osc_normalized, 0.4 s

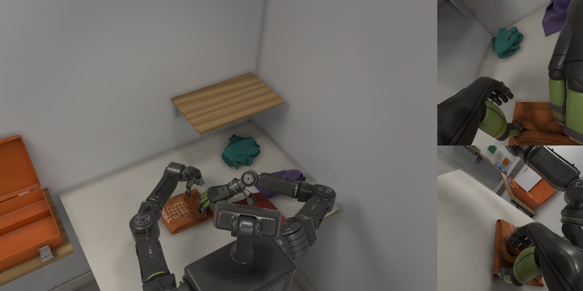R 438 -169 54, 10 32 -94, 28 90 34, 49, tips 15 15 124, 21 79 125, 4 79 125, -13 79 122, -27 81 110. L 583 -169 59, 0 0 -100, -51 86 0, 49, tips 15 -15 124, 21 -79 125, 4 -79 125, -13 -80 122, -28 -82 109. Base. Camera -413 395 1429, 59 -41 -70, -53 -85 5

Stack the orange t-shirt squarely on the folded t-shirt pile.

[0.013, 0.289, 0.153, -0.208, 0.073, -0.020, -0.03, 0.000, 0.000, 0.000, 0.000, 0.000, 0.000, 0.000, 0.000, 0.000, 0.000, 0.000, 0.000, 0.000, 0.000, 0.000, 0.009, 0.271, 0.155, 0.000, -0.005, -0.213, -0.04, 0.000, 0.000, 0.000, 0.000, 0.000, 0.000, 0.000, 0.000, 0.000, 0.000, 0.000, 0.000, 0.000, 0.000, 0.000, 0.000, 0.000, 0.000]
